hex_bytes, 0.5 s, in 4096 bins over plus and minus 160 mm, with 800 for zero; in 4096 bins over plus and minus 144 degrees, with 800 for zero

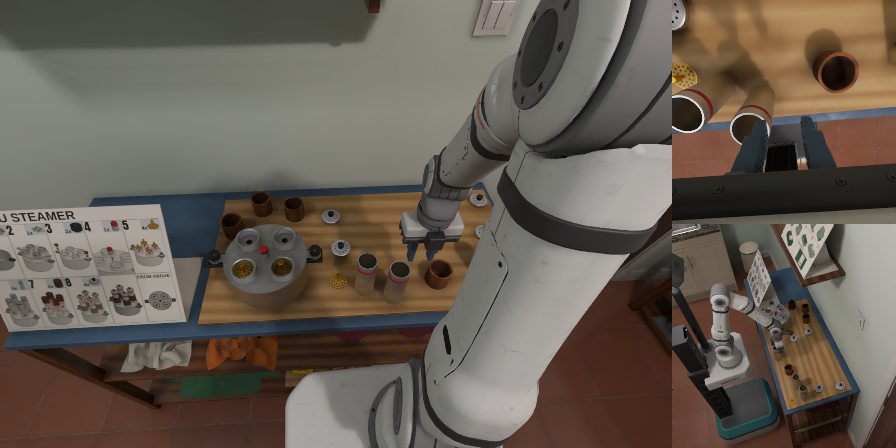R 186 575 395, 0 100 0, 100 0 5, 32. Base. Camera 753, 0 77 64, 100 0 0

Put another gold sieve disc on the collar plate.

7B4DC4857800800800B47800800800
